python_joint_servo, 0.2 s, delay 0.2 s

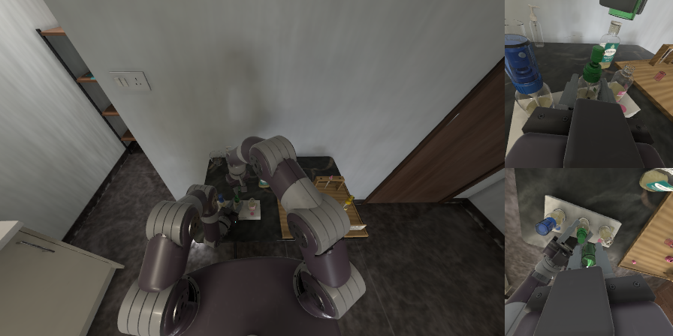R joints -26 36 25 76 0 42 1, 477 10 210, 1 0 -100, 42 -91 0, 25. L joints -13 64 52 78 -17 -94 -5, 477 27 93, 85 -50 -18, -50 -86 0, 39. Torso joints 760. Base. Head -6 49. Camera 20 -7 888, 66 -7 -75, -10 -100 0
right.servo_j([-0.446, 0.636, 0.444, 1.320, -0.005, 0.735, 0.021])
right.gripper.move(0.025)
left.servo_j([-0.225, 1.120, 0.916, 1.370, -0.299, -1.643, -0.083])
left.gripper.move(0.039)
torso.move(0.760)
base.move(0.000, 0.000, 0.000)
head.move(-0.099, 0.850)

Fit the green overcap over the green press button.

right.servo_j([-0.481, 0.729, 0.455, 1.264, 0.003, 0.684, 0.007])
right.gripper.move(0.000)
left.servo_j([-0.224, 1.119, 0.916, 1.370, -0.300, -1.643, -0.083])
left.gripper.move(0.029)
